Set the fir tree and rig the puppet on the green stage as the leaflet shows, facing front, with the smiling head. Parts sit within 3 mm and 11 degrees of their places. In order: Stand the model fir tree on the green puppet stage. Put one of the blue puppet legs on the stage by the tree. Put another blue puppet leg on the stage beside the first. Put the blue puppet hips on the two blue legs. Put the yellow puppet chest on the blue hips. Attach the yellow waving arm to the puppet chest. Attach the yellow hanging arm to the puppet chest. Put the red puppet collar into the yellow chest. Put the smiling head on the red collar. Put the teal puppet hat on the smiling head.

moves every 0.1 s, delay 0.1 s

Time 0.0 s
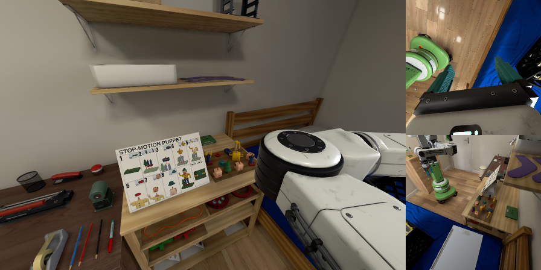C528 R615590276499600505559496580094e535535292 E501529

hold
R501499500
R506498501499499497500
R516496502497496494500
R526494503495493490500
R535491506493491486500
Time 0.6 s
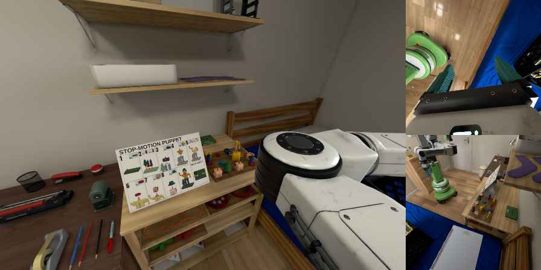C528 R618589277503600503557495582094e536537292 E501529

R542487509490489482500e507529499
R547483514487486480500e510535498
R550480520485483478500e511536497
R550477526483480475500e511538495
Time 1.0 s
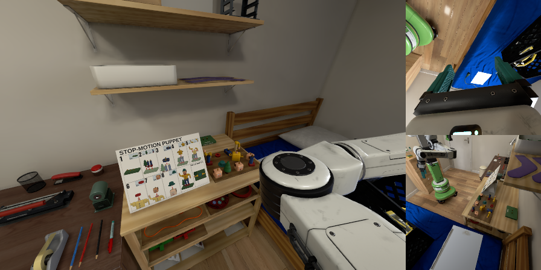C528 R632586279523597493545495589094e539548291 E501529

R547476534480477474500e511542492
R542478543477475474500e513545489
R534484552474473475500e513546486
R525493559472472476500e513547483
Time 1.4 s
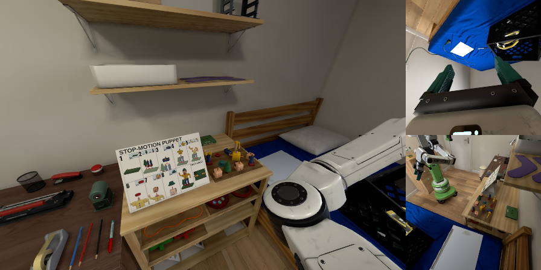C528 R655575294562576481513514598094e545564288 E501529

R515505565471470478500e512547480
R505520567470470480500e512546477
R495534565469470483500e510544474
R487549560470471486500e509541473
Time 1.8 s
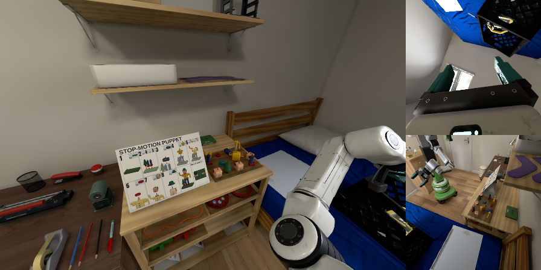C528 R662576320589544487485555582094e550582281 E501529

R481560553471472488500e508539472
R478567544472474490500e507534473
R476570533475477493500e505529474
R476568523478480495500e504524477
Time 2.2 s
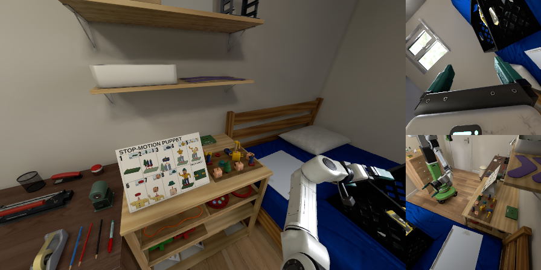C528 R655600343596527509472586542094e554598270 E501529

R477562515481483497500e503520480
R481551508485487498500
R486537504489491499500
R492522502494494500500
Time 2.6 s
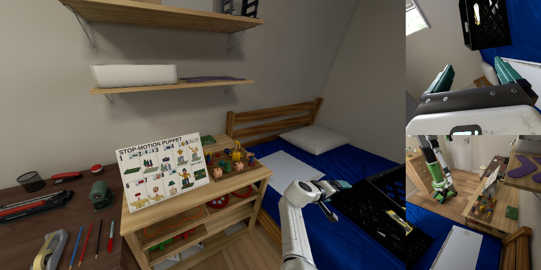C528 R646626350593526524471595509094e555606261 E501529

R497509501498497500500
hold
hold
hold
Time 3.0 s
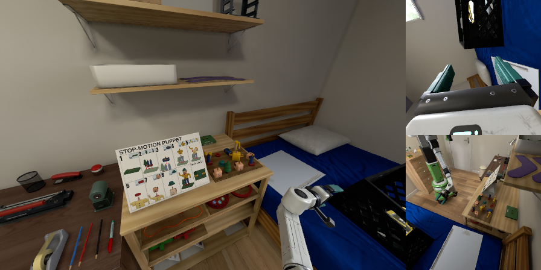C528 R644632350592527528471596502094e556608260 E501529

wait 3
R503499501500499500500
R507498502500497500500
R511498504500494500500
R514497505501492499500
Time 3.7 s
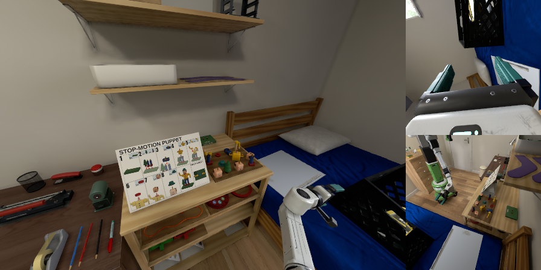C528 R646631351591528530471596501094e556608259 E501529

R517495506502491499500
R519493507502489498500
R520492508502487498500e517504491
R520490507502486497500e519505489
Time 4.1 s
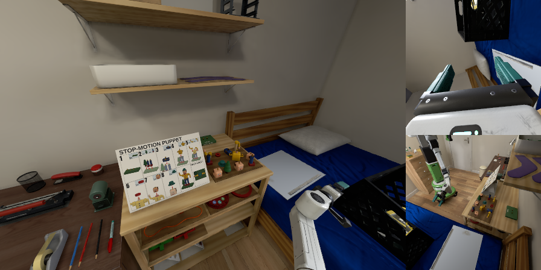C528 R653629354586525544473596499094e560609258 E501529

R519487506503484495500
R517483506503482494500
R514479506504481493500
R507475506504479491500e519505485
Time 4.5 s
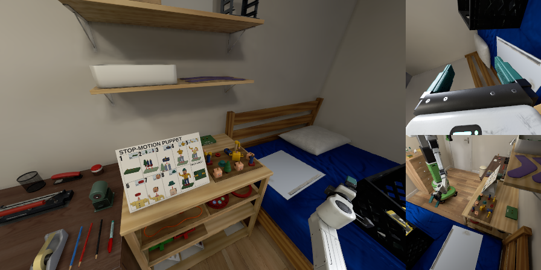C528 R661623357575517564480598497094e567611253 E501529

R499473506504478489500e520506483
R488469508505476488500e519505484
R475468511504473487500e517504485
R460471512503470486500e516503485
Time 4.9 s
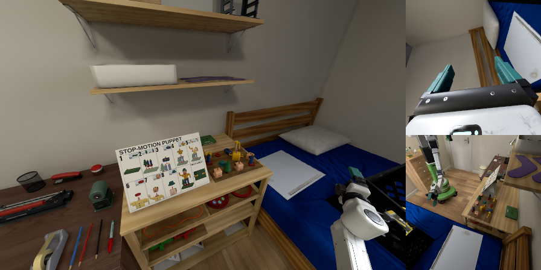C528 R659611360552502585496600500094e575612247 E501529

R445475512501468485500e515503485
R432484510499467486500e514502486
R425495506496466487500e513502487
R424505500493467489500e512501488
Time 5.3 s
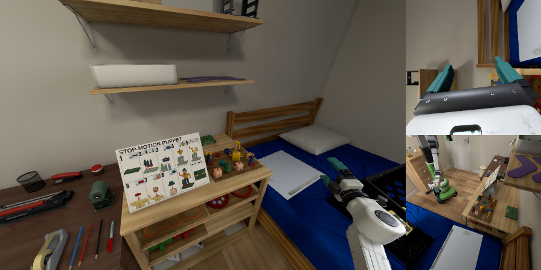C528 R635603365509496600516599503094e581614241 E501529

R427514493491469490500e511501489
R431520486491470491500e509501489
R437524480490472493500e508501489
R443526476489475494500e508501490
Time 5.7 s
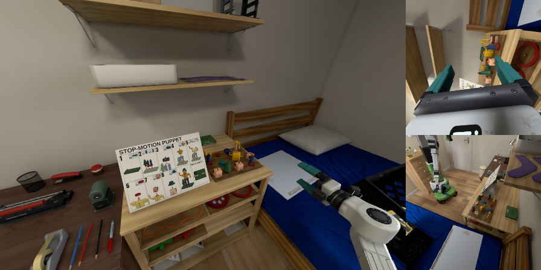C528 R605609361466509594529596501094e585615235 E501529

R450526473489477494500e507501490
R458525473490480495500e506501492
R466522474490483496500e505500493
R473519477491486497500e504500495
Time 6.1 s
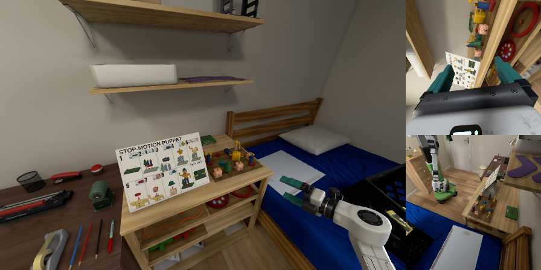C528 R587618352443524579536593498094e588616231 E501529

R479515481493489498500e504500496
R485512486495492498500
R492507491497495499500
hold
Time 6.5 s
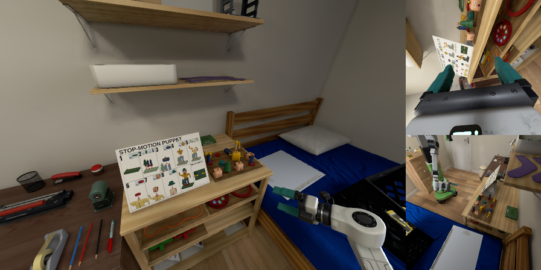C528 R577625343432534565540591494094e589616228 E501529

R499500499
hold
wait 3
B502500499
B505501499
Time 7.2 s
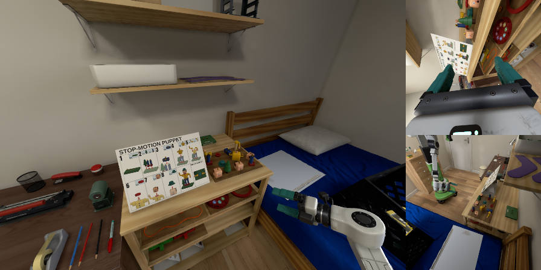C528 R577625343431534564540591494094e589616228 E501529

B507502498
B509502497
B512503497
B515504496
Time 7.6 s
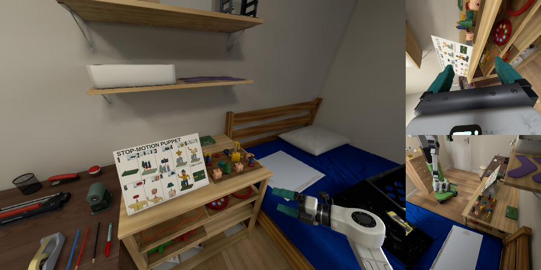C528 R577625343431534564540591494094e589616228 E501529

B517504495
B519504494
B522505494
B525506493
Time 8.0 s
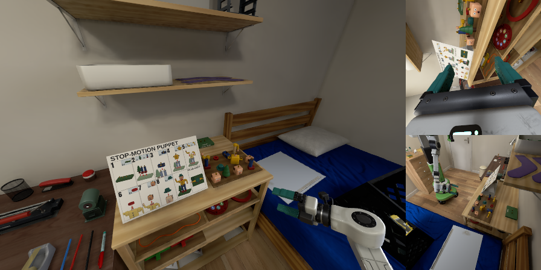C528 R577625343431534564540591494094e589616228 E501529

B526506492
B528507492
B530507491
B532507491
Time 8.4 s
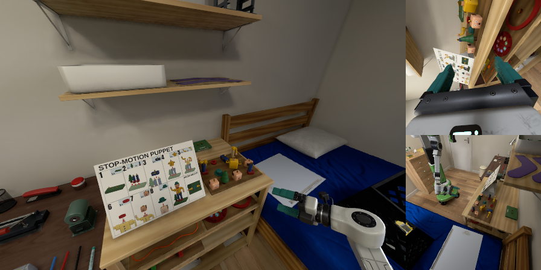C528 R577625343431534564540591494094e589616229 E501529

B534508491
B536508490
B537508489
B538509489
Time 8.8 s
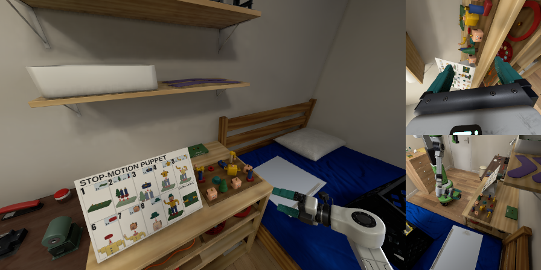C528 R577625343431534564540591494094e589616228 E501529

B539509489
B540509488
B541509488
B541510488
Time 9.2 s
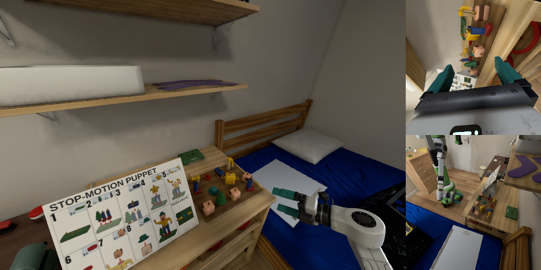C528 R577625343431534564540591494094e589616228 E501529

B542510488
B542509488
B542510488
B542510488
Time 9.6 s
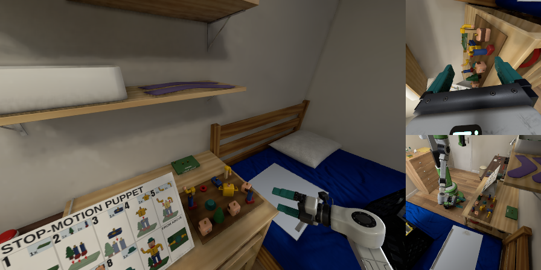C528 R577625343431534564540591494094e589616228 E501529

B542510488
B542509488
B542509488
B541510488
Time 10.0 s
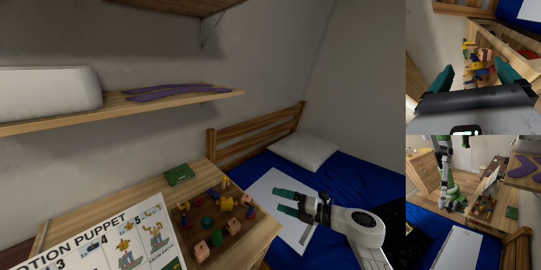C528 R577625343431534564540591494094e589616228 E501529

B540509489
B539509489
B538509489
B537508490
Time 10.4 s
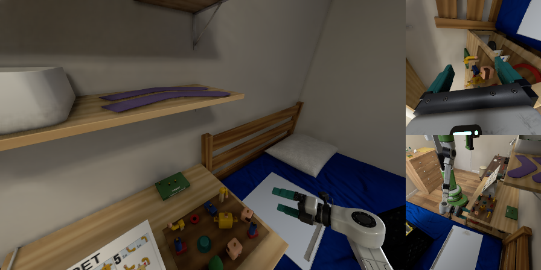C528 R577625343431534564540591494094e588616228 E501529

B535508490
B533508490
B532507491
B530507491
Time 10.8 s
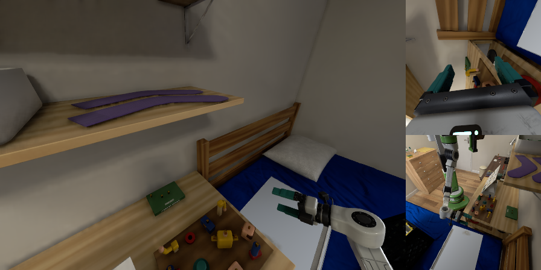C528 R577625343431534564540591494094e589616228 E501529

B528507492
B526506493
B524505493
B522505493
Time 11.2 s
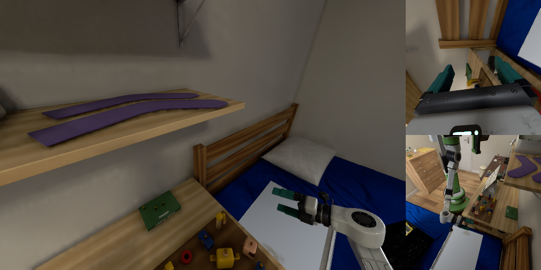C528 R577625343431534564540591494094e589616228 E501529

B519505494
B517504496
B515503496
B512503496
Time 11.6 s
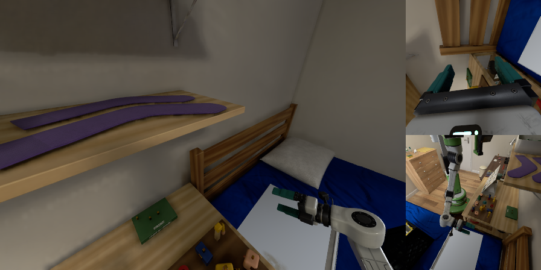C528 R577625343431534564540591494094e589616228 E501529

B509502497
B507501498
B504501499
hold
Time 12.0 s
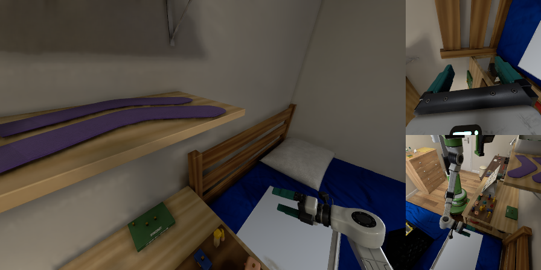C528 R577625343431534564540591494094e589616228 E501529

hold
hold
hold
hold
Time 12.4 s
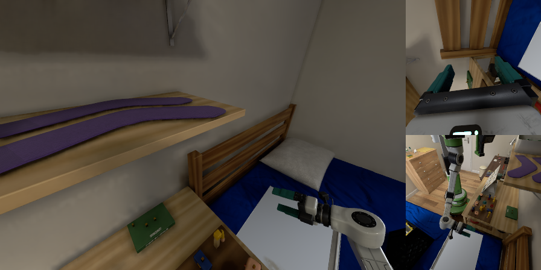C528 R577625343431534564540591494094e589616228 E501529

R500501500
R500506500e500506500
R500513500e500514500
R500520500e500520500
R500525500e499522500
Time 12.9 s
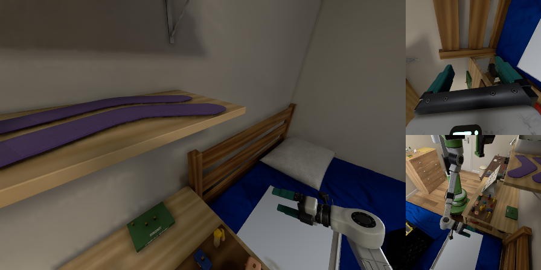C528 R577626343431534564540591494094e589616228 E501529

R500527500e499522500
R500524500e499522500
R500520499e500522500
R500520499e500522500
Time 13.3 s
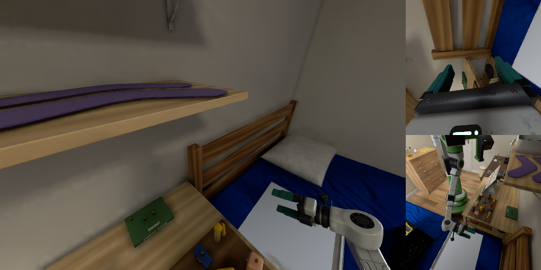C528 R577627343431534564540591494094e588617228 E501529

R500520500e501521500
R500521500e500521500
R500520500e500521500
R500521500e500521500
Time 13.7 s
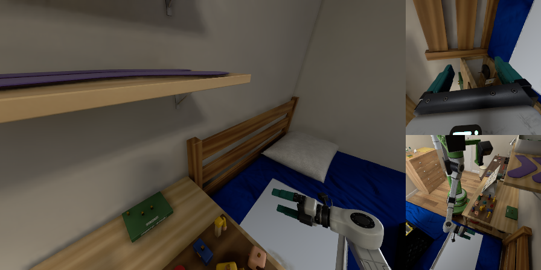C528 R577627343431534564540591494094e588616228 E501529

R500520500e500521500
R500520500e500521500
R499516500e501521500
R500509500e502515500
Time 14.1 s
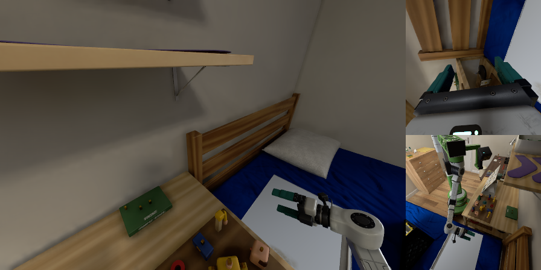C528 R577627343431534564540591494094e588616228 E501529

hold
hold
hold
hold
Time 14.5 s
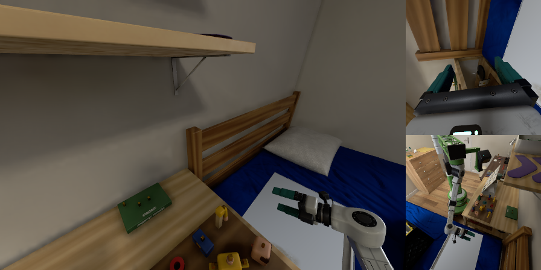C528 R577625343431534564540591494094e589616228 E501529

hold
E501501
E513517
E534544
E555572
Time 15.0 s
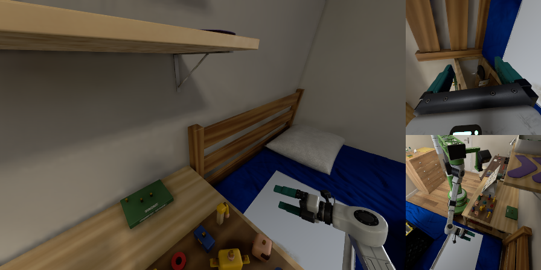C530 R580624341433534566540591493094e589615226 E503531

E565586
E558577
E538549
hold
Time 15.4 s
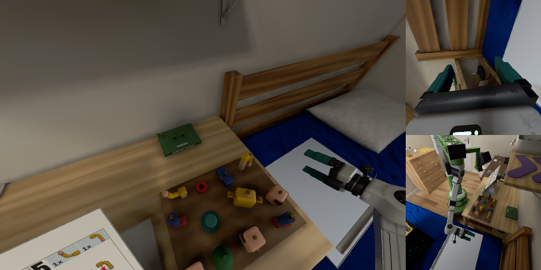C548 R604618322450534580537591484094e586609209 E516548

hold
hold
hold
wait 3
R499496501501499499500
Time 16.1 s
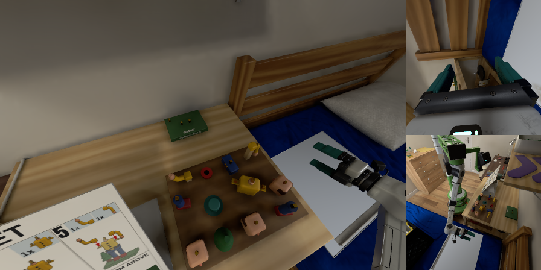C553 R609617316456534583536591482094e584607204 E520553

R497487503502498495500
R494475507505496491500
R489464509507493487500e515490501
R483454510509490483500e521486501
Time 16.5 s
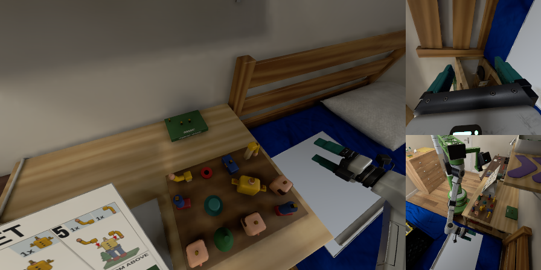C553 R608610318455534582545588488094e585607205 E520553

R475446509511487480500e524483501
R465443507513484477500e525480502
R454442502514482475500e527477501
R443446496515479474500e528474500
